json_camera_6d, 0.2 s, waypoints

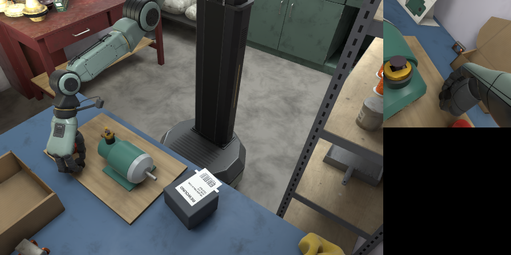R -368 110 936, 4 63 78, -22 76 -61, 23, tips 20 35 148, 31 77 150, 7 78 150, -14 52 67. Base. Camera 771, 0 -72 -70
{"arm": {"position": [-0.368, 0.110, 0.936], "rotation": [0.974, 0.152, -0.169, -0.224, 0.764, -0.605], "gripper": 0.023, "thumb": [0.020, 0.035, 0.148], "index": [0.031, 0.077, 0.150], "middle": [0.007, 0.078, 0.150], "ring": [-0.014, 0.052, 0.067]}, "base": [0.000, 0.000, 0.000]}

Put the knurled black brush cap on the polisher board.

{"arm": {"position": [-0.368, 0.114, 0.939], "rotation": [0.975, 0.153, -0.161, -0.220, 0.762, -0.609], "gripper": 0.008, "thumb": [0.023, 0.052, 0.143], "index": [0.029, 0.064, 0.146], "middle": [0.008, 0.069, 0.146], "ring": [-0.014, 0.052, 0.067]}, "base": [0.000, 0.000, 0.000]}
